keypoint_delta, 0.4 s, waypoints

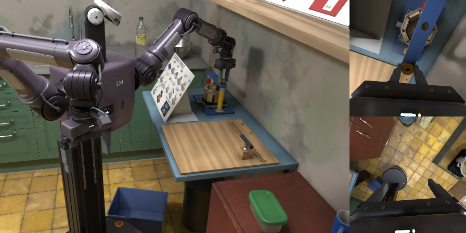R -204 503 718, 0 100 0, -64 0 -77, 110. L 299 638 1709, 0 100 0, 86 0 51, 33. Base. Camera 842, 2 46 89, 100 -5 0

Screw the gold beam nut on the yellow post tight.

R500500500500500500500500500 L499500499494500467505501538 B500500500
